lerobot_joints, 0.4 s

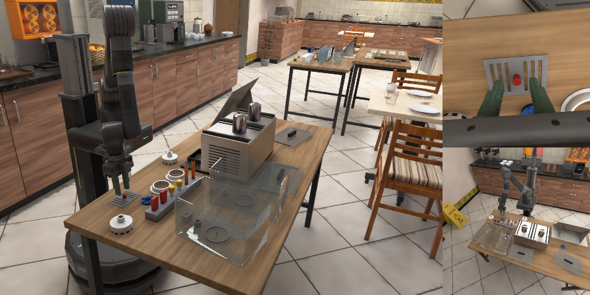R joints 40 51 107 10 19 -50, 328 -294 44, 7 1 -100, -1 100 1, 37. Torso joints 455. Base. Camera 1094 -1104 714, -38 83 -42, 90 43 4
{"j1.pos": 40.0, "j2.pos": 51.1, "j3.pos": 107.0, "j4.pos": 9.5, "j5.pos": 19.2, "j6.pos": -49.7, "grip.pos": 34, "t1.pos": 454.6, "forward.pos": 0.0, "left.pos": 0.0, "turn_left.pos": 0.0}

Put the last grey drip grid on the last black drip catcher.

{"j1.pos": 40.0, "j2.pos": 51.4, "j3.pos": 106.8, "j4.pos": 9.0, "j5.pos": 19.0, "j6.pos": -49.2, "grip.pos": 34, "t1.pos": 454.6, "forward.pos": 0.0, "left.pos": 0.1, "turn_left.pos": 0.0}
